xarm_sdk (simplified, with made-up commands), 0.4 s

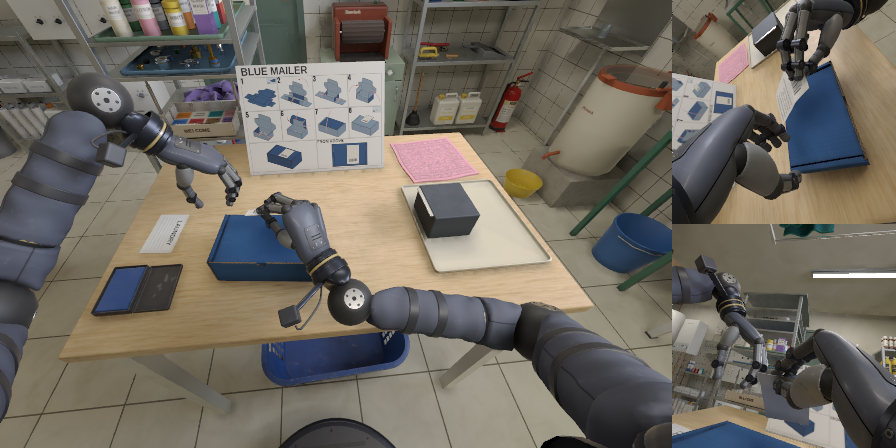R 495 94 170, 68 68 -27, 41 -4 91, 0, tips 15 41 123, 24 51 125, 7 52 125, -10 43 56, -22 42 51. L 550 204 158, -1 8 -100, -22 97 8, 41, tips 15 -19 124, 21 -75 125, 4 -75 125, -12 -75 121, -28 -77 109. Base. Camera 129 -6 533, 67 -5 -74, -8 -100 0
right.set_servo_cartesian([494.8, 93.7, 170.3, 106.6, -17.7, 129.9])
right.set_gripper_position(0)
right.move_thumb(15.1, 40.8, 123.3)
right.move_index(23.8, 51.1, 124.9)
right.move_middle(6.8, 52.0, 125.0)
right.move_ring(-9.9, 43.3, 55.7)
right.move_little(-21.8, 41.6, 50.7)
left.set_servo_cartesian([549.6, 204.4, 158.4, 175.2, 0.3, -167.5])
left.set_gripper_position(361)
left.move_thumb(15.2, -19.2, 124.1)
left.move_index(20.8, -75.1, 125.4)
left.move_middle(4.2, -75.0, 125.1)
left.move_ring(-12.5, -75.0, 121.3)
left.move_little(-27.5, -77.3, 109.5)
base.move(0.0, 0.0, 0.0)

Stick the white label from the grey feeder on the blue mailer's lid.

right.set_servo_cartesian([496.7, 92.8, 159.2, 105.0, -19.4, 126.0])
right.move_thumb(16.3, 52.7, 119.2)
right.move_index(21.7, 44.3, 122.4)
right.move_middle(5.8, 47.0, 122.0)
right.move_ring(-10.0, 43.6, 55.5)
right.move_little(-21.1, 40.7, 51.4)
left.set_servo_cartesian([549.7, 204.4, 158.3, 175.2, 0.3, -167.5])
left.set_gripper_position(362)
left.move_thumb(15.3, -19.2, 124.0)
left.move_ring(-12.5, -75.1, 121.3)
left.move_little(-27.6, -77.4, 109.5)
